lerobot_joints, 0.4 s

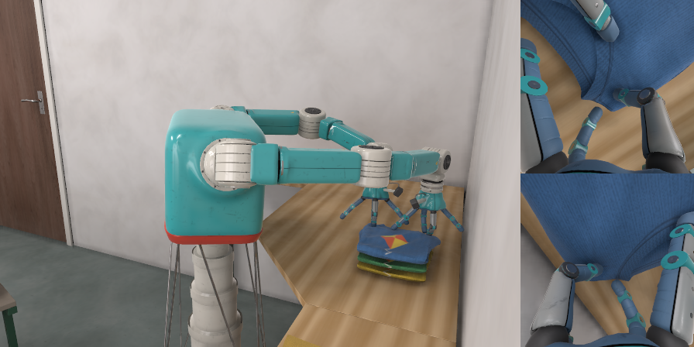R joints 89 19 -79 38 92 -84 -42, 615 -123 56, 0 -2 -100, 22 98 -2, 21, tips 0 -17 122, 95 0 110, 0 17 123, -95 0 109. L joints 92 21 -86 68 -75 69 -50, 492 -29 52, -8 -22 -97, -37 -90 23, 24, tips 0 20 122, 95 0 109, 0 -18 122, -95 0 109. Torso joints 368. Base. Camera -36 -1182 564, 14 95 -28, 99 -15 0
{"right_j1.pos": 88.9, "right_j2.pos": 19.3, "right_j3.pos": -78.6, "right_j4.pos": 37.8, "right_j5.pos": 91.6, "right_j6.pos": -84.2, "right_j7.pos": -42.0, "right_grip.pos": 16, "right_thumb_x.pos": 0.0, "right_thumb_y.pos": -16.9, "right_thumb_z.pos": 121.9, "right_index_x.pos": 94.9, "right_index_y.pos": 0.0, "right_index_z.pos": 109.8, "right_middle_x.pos": 0.0, "right_middle_y.pos": 17.1, "right_middle_z.pos": 122.6, "right_ring_x.pos": -95.4, "right_ring_y.pos": 0.0, "right_ring_z.pos": 109.2, "left_j1.pos": 92.2, "left_j2.pos": 20.5, "left_j3.pos": -85.7, "left_j4.pos": 68.3, "left_j5.pos": -75.0, "left_j6.pos": 68.9, "left_j7.pos": -49.9, "left_grip.pos": 19, "left_thumb_x.pos": 0.0, "left_thumb_y.pos": 19.6, "left_thumb_z.pos": 122.5, "left_index_x.pos": 95.3, "left_index_y.pos": 0.0, "left_index_z.pos": 109.1, "left_middle_x.pos": 0.0, "left_middle_y.pos": -18.2, "left_middle_z.pos": 122.5, "left_ring_x.pos": -95.2, "left_ring_y.pos": 0.0, "left_ring_z.pos": 109.1, "t1.pos": 367.9, "forward.pos": 0.0, "left.pos": 0.0, "turn_left.pos": 0.0}

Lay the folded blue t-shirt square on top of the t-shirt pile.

{"right_j1.pos": 88.7, "right_j2.pos": 20.5, "right_j3.pos": -79.5, "right_j4.pos": 39.2, "right_j5.pos": 92.7, "right_j6.pos": -83.3, "right_j7.pos": -41.8, "right_grip.pos": 10, "right_thumb_x.pos": 0.0, "right_thumb_y.pos": -14.8, "right_thumb_z.pos": 123.1, "right_index_x.pos": 96.6, "right_index_y.pos": 0.0, "right_index_z.pos": 108.1, "right_middle_x.pos": 0.0, "right_middle_y.pos": 12.6, "right_middle_z.pos": 123.3, "right_ring_x.pos": -96.7, "right_ring_y.pos": 0.0, "right_ring_z.pos": 108.0, "left_j1.pos": 92.5, "left_j2.pos": 19.8, "left_j3.pos": -85.9, "left_j4.pos": 68.1, "left_j5.pos": -75.2, "left_j6.pos": 69.1, "left_j7.pos": -49.1, "left_grip.pos": 12, "left_thumb_x.pos": 0.0, "left_thumb_y.pos": 16.0, "left_thumb_z.pos": 123.1, "left_index_x.pos": 96.2, "left_index_y.pos": 0.0, "left_index_z.pos": 108.7, "left_middle_x.pos": 0.0, "left_middle_y.pos": -14.1, "left_middle_z.pos": 123.2, "left_ring_x.pos": -96.5, "left_ring_y.pos": 0.0, "left_ring_z.pos": 108.5, "t1.pos": 367.5, "forward.pos": -0.2, "left.pos": 0.0, "turn_left.pos": 0.0}
